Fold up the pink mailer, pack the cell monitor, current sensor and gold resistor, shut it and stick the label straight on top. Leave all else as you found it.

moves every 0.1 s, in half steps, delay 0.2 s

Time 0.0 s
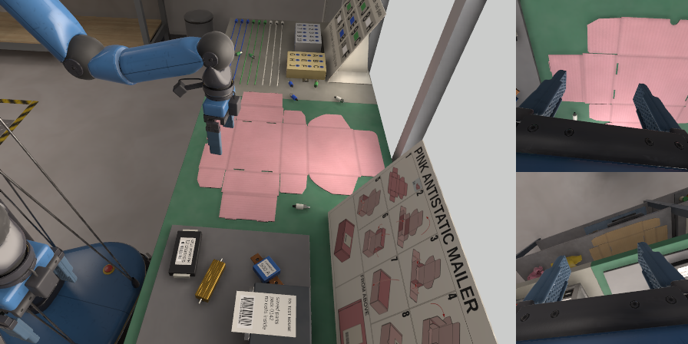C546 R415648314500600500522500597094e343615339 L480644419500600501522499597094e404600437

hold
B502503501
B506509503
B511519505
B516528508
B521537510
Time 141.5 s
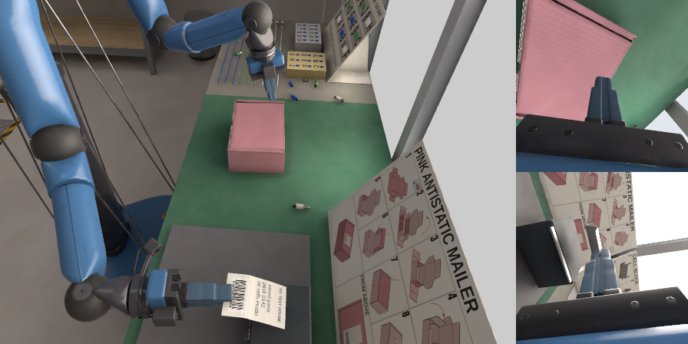C546 R492643318600504505504400500000e402619385 L513646467520598499596480522000e433615501

hold
L500500502
hold
hold
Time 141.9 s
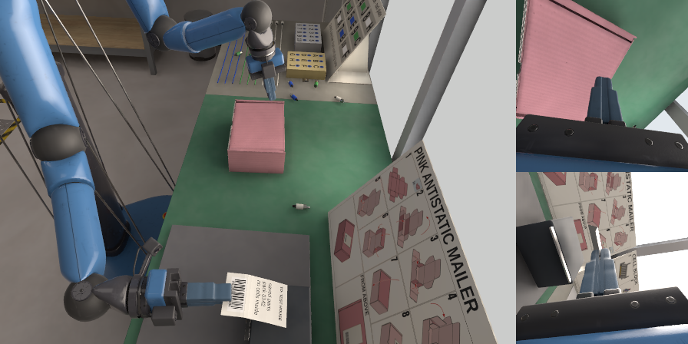C546 R491643318600504505504400500000e402619385 L513646467520598499596480522000e433615501

R510494533501500508500
R520490566503500518500
R527488593502500524500
R529484607503500528500
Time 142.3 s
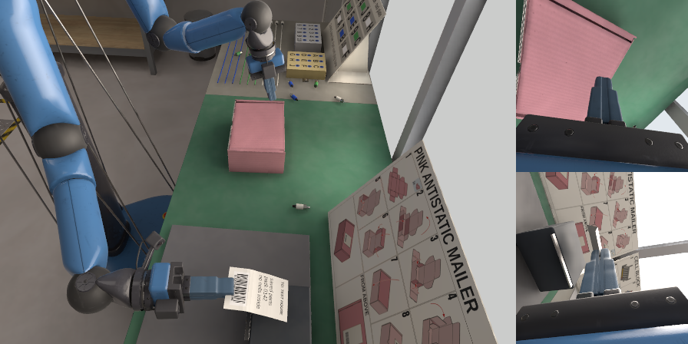C546 R494642325599510505510401499000e400621392 L513646467520598499596480522000e433615501

R528484613503500528500
R524486614503498526500
R516490613502498522500
R508494612501498516500
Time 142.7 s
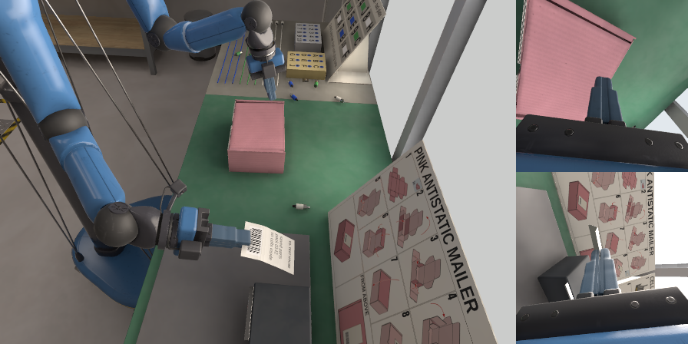C546 R500639350595531506531405497000e393623407 L513646468520598499596480522000e433615501

R498498616502496512500
R490500617502496510500
R487502618501496508500
R487502618501496506500
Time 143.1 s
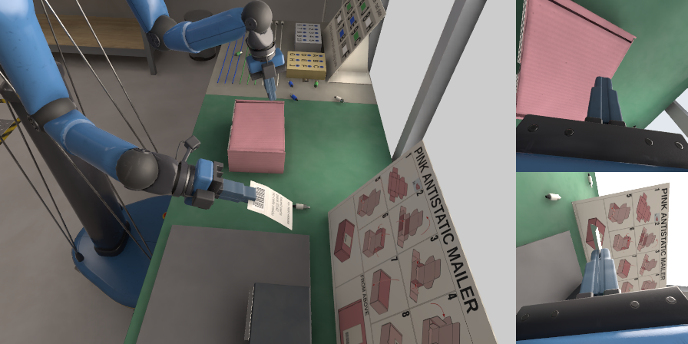C546 R500639375591541508542409497000e382622417 L513646467520598499596480522000e433615501

R488504616501496504500
R490504616500496502500
R492506615
R496508613502498498500
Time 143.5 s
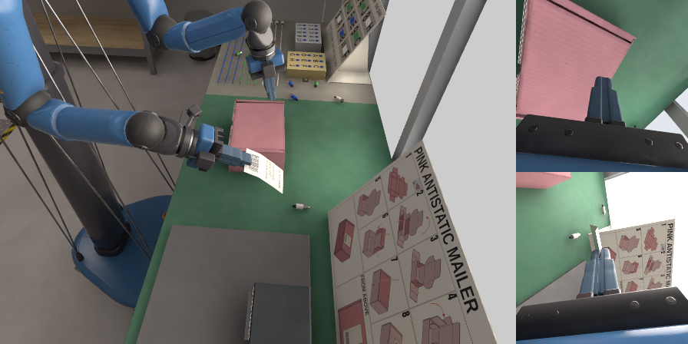C546 R497640401589545509545411498000e368620416 L513646468520598499596480522000e433615501

R500508612501498496500
R502508611501498494500 L500500498
R502508611501498494500 L499502482
R501508609501498494500 L500504464
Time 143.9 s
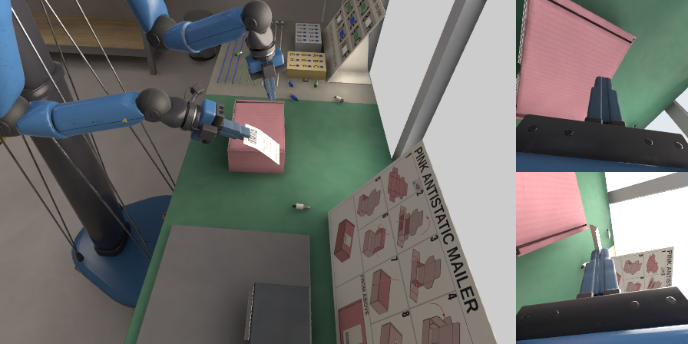C546 R497641426590542510543410498000e365619406 L513646467520598499596480522000e433615501

R500512602501500494500 L499504449
R499516587501500494500 L499506439
R492530556 L498512443
R486544525500498498500 L498516454
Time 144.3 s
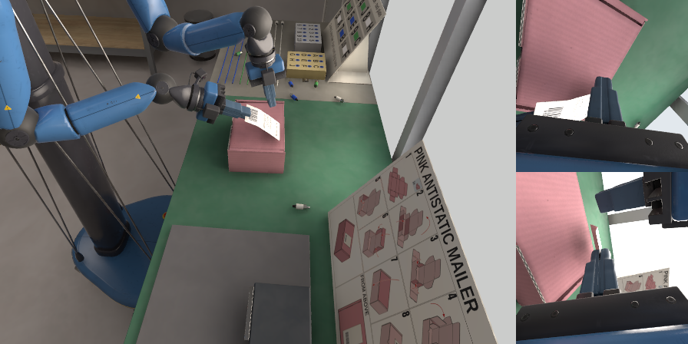C546 R497644448592538510538408498000e375621400 L513647457520598499596480522000e435613497

R483550509 L497522474
R484546503 L498522490
R490538500 L500514500
R494528499 L500506502
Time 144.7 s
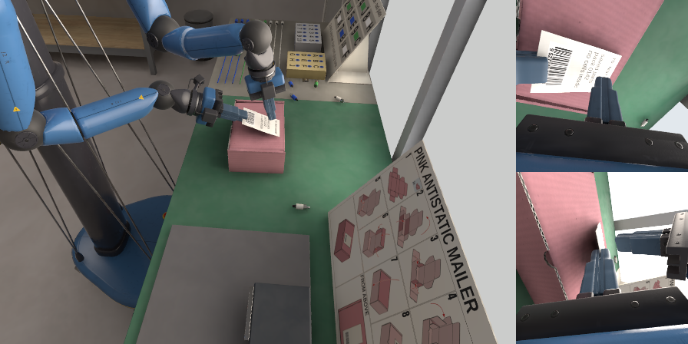C546 R494654452592537511537407498000e375621399 L512652450520598500596480522000e435612494

R496516501 L500512502
L500526500
L500534500
L498534500500500498500
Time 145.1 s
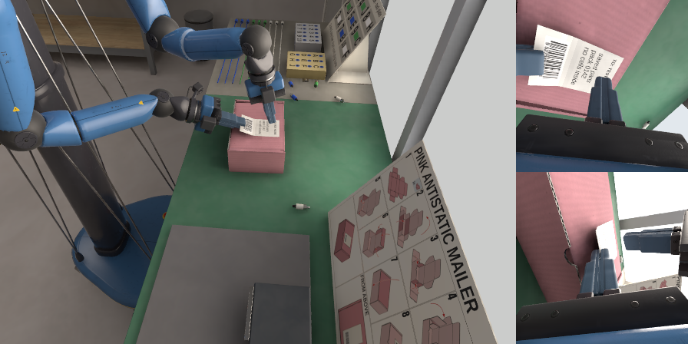C546 R493658451592537511537407498000e375621399 L512655450520598499596480522000e435613494

L498528500
L498518500
L500512500
hold
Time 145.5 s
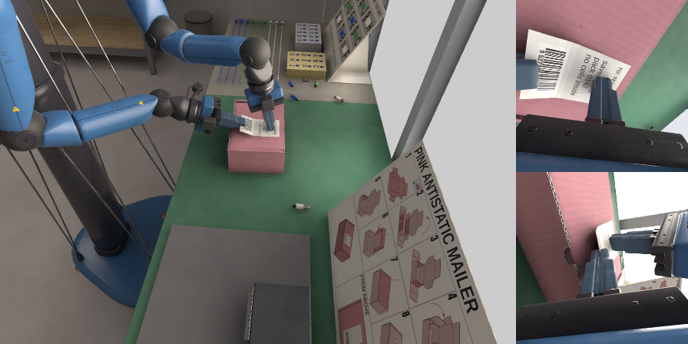C546 R493657451592537511537407498000e375621399 L512660450521598499595479522000e434613495

hold
R500498500500500502513
R500496500
R500494500500500500500
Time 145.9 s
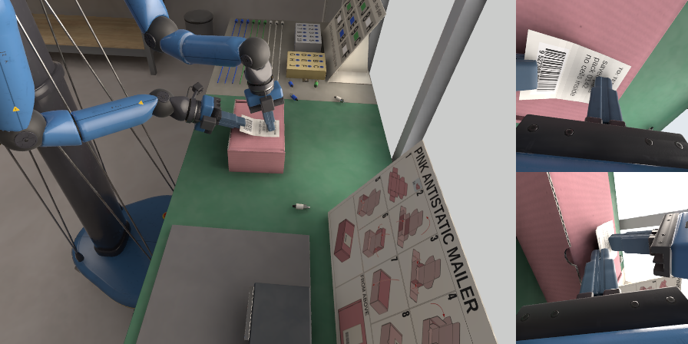C546 R493657451592537510537407498000e375621399 L512661450521598499595479522000e434613495

R498494500
hold
R500496500
R498496498
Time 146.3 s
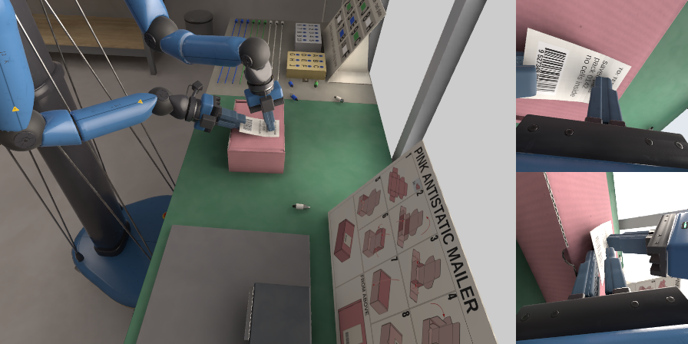C546 R492656452592537510537407498013e375621399 L512661450522598499595479522000e434613495

R492498499
R475494498
R460488491500500502500
R461484466501500506500
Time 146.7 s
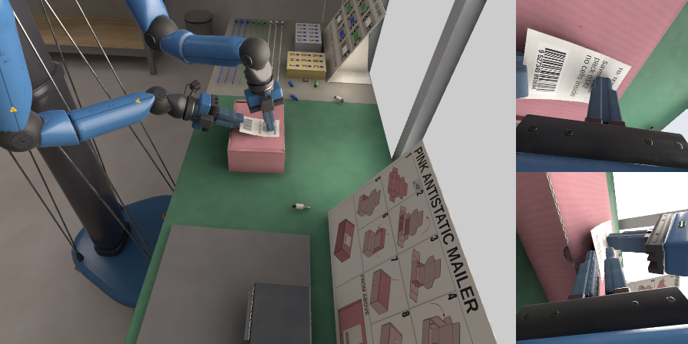C546 R489655451592537511537407498013e373620397 L512661450521598499595479522000e434613495

R471482442501500508500
R479478429500500510500
R482474424500500512500 L498508500
R489466425500502512500 L490494502
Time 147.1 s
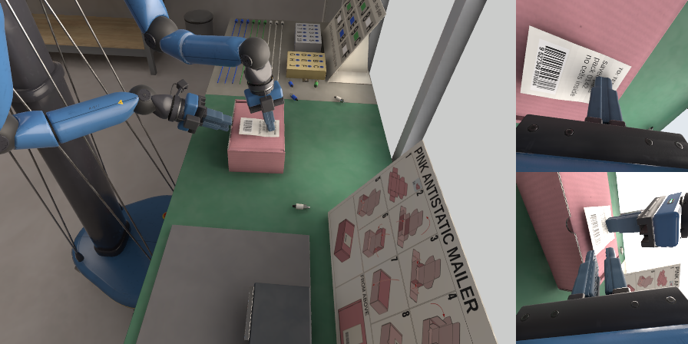C546 R482651440590542511543410498013e362616392 L512661450522598499595479522000e434613495

R493460426500502510500 L478480502
R496454430500500510500 L462482501
R497452438500500510500 L450498503
R498470464 L464516502
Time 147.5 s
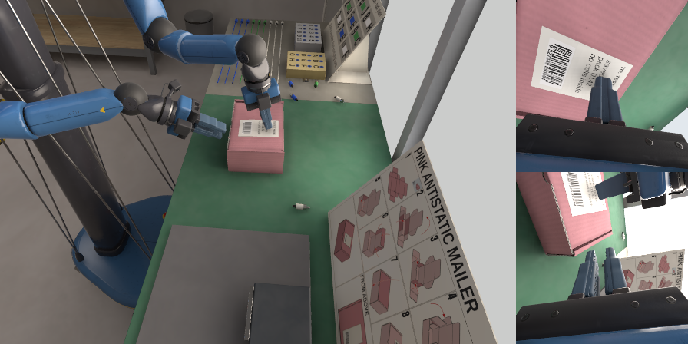C546 R480643424586550511551414497013e351613402 L508658451521598499595479522000e430615496

L486526500
L498520498
L500506498
L492494499
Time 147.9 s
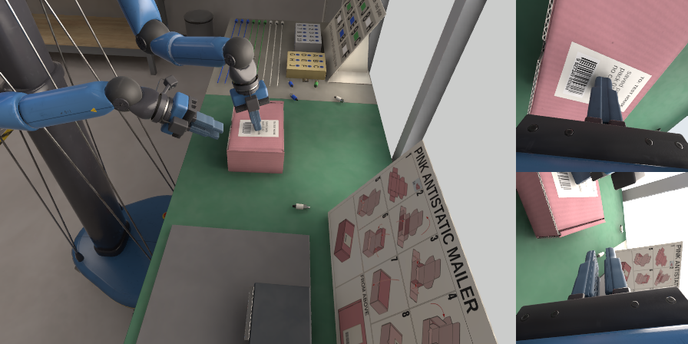C546 R479639420585552511553415498013e351613407 L503661451522598499595479522000e427616498

L478480500
L460482501
L450496503
L464516502
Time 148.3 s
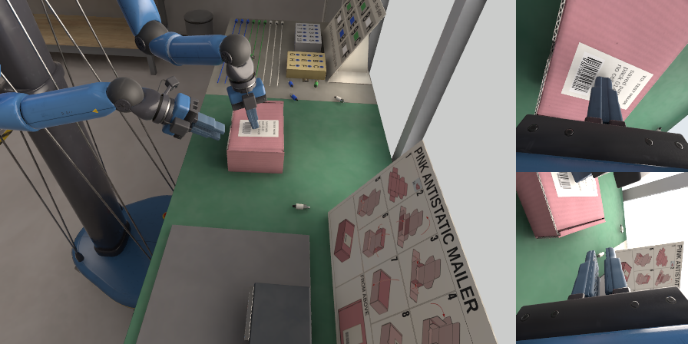C546 R480639419585552511553415498013e351614407 L498658451521598499595479522000e423618499

L486526500
L500520500
L502508500
L502498500
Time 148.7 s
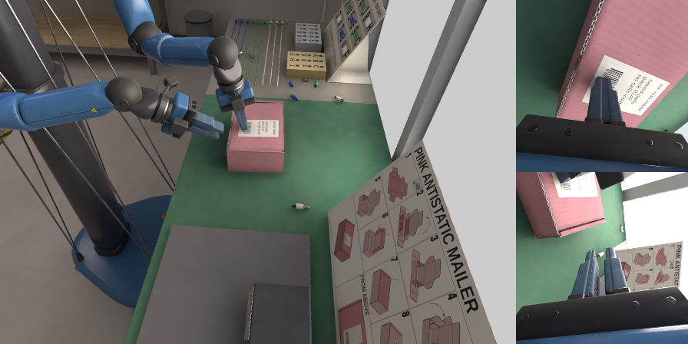C546 R479639420585552511553415498013e351613407 L493661451522598499595479522000e420619501

L502486500
L502474500
L500468500
R498498500 L500478500
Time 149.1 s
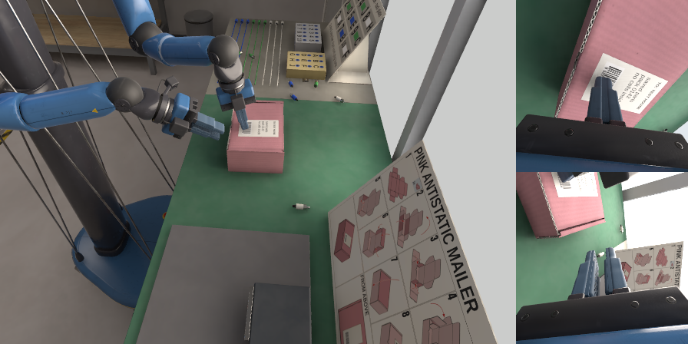C546 R480639419585552511553415498013e351614407 L493658451521598499595480522000e420619501

hold
L500500500
hold
L500500500
hold
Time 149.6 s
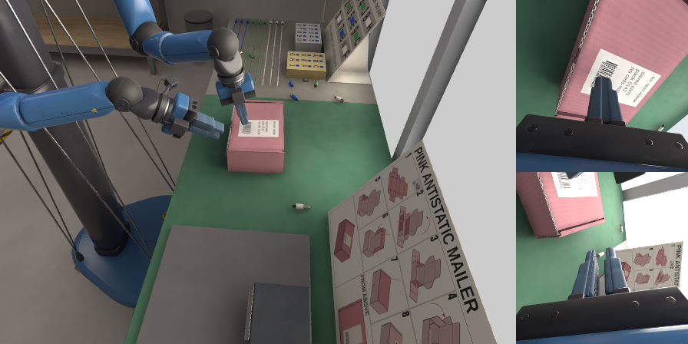C546 R480639419585552511553415498013e351614407 L493656451521598499595479522000e421619500

R500500500500500500540 L500490502500500500540
R500500500500500500540 L499474506498498500540
R500500500500500500540 L498464525495492497540
R500500500500500500540 L496464558494484491540
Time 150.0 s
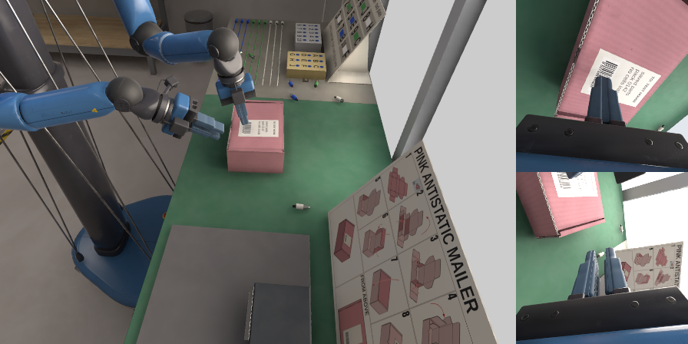C546 R480639419585552511553415498013e351614407 L493654452521598499595480522000e421619500

R498498500500500500540 L494468582491476485540
R498498502500500500535 L494472590489472484540
L492474593489472484534
L492474593489472484500
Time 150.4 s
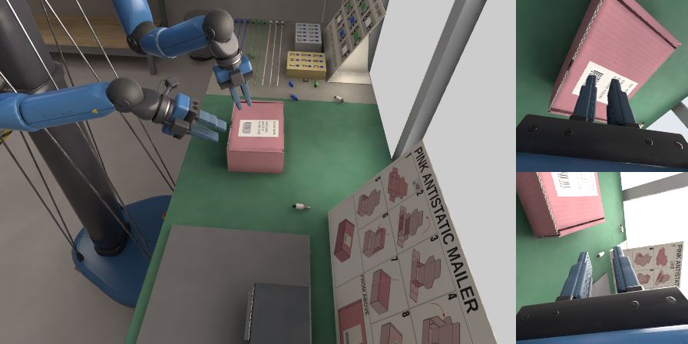C546 R480639419585552511553415497046e351614407 L493646465529596497589474537034e413622509

L494472590491474483500
L494472590491474483500
L495476584491474483500
L495480572492478487500
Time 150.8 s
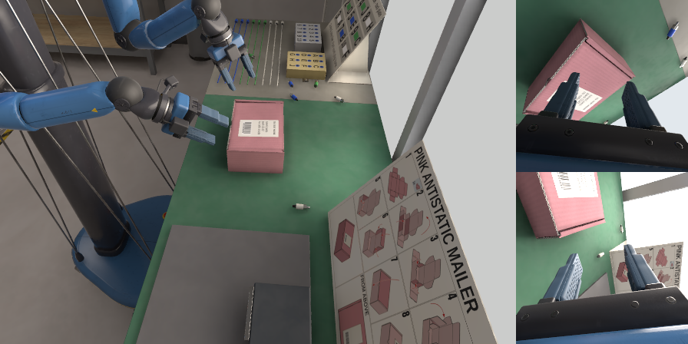C546 R480639420585552511553415497059e351614407 L491640486542591496576468556061e399623518

L496486547494486491500
L498494521499492496500
L501498504
hold
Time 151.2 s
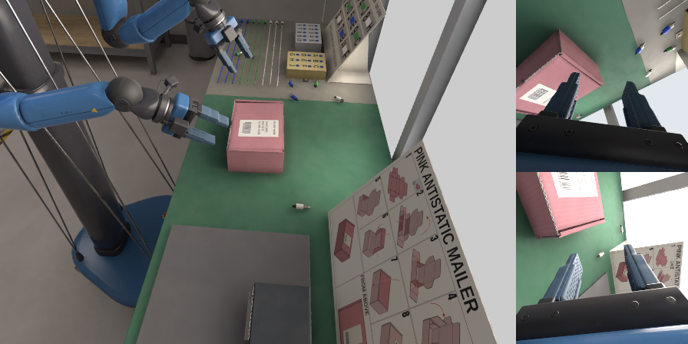C546 R480639420585552511553415498059e351614407 L490636499550587497565465568061e392623520

hold
hold
hold
hold
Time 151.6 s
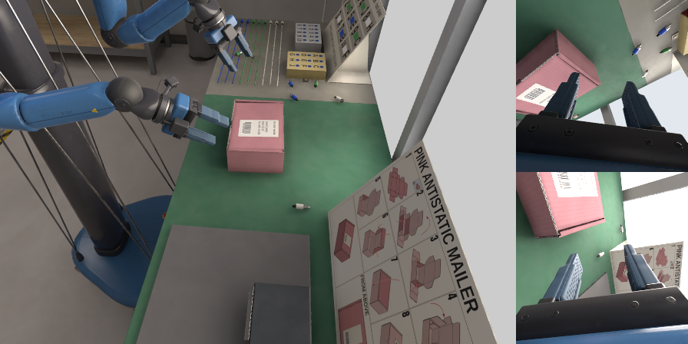C546 R480639419585552511553415497059e351614407 L490636499550587498564465568061e393623520

hold
hold
hold
hold
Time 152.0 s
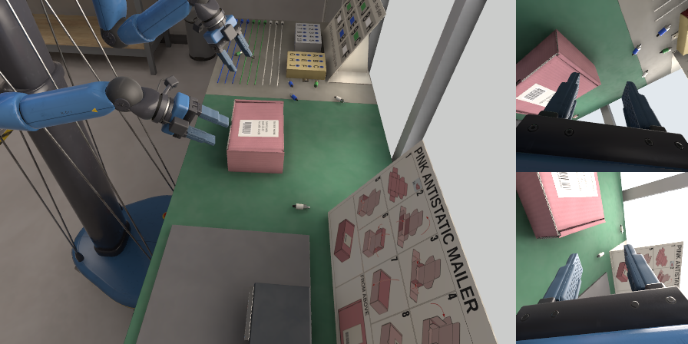C546 R480639420585552511553415497059e351614407 L490636499550587498564465568061e393623520

hold
hold
hold
hold
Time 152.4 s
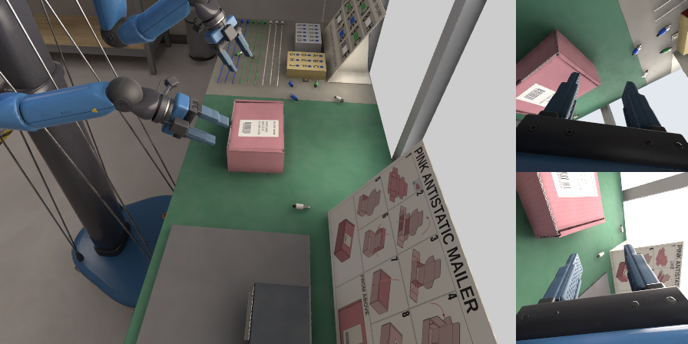C546 R480639420585552511553415497059e351614407 L490636499550587498564465568061e393623520

hold
hold
hold
hold
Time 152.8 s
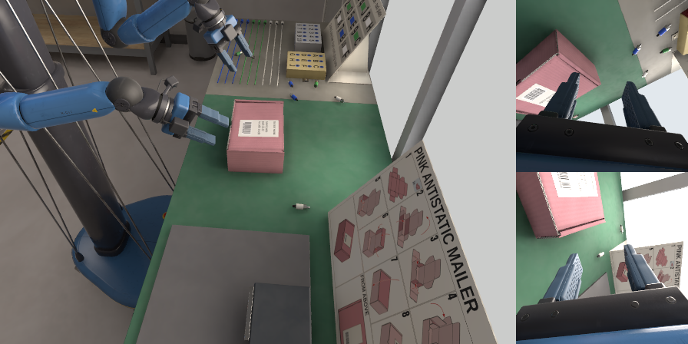C546 R480639420585552511553415497059e351614407 L490636499550587498564465568061e393623520

done
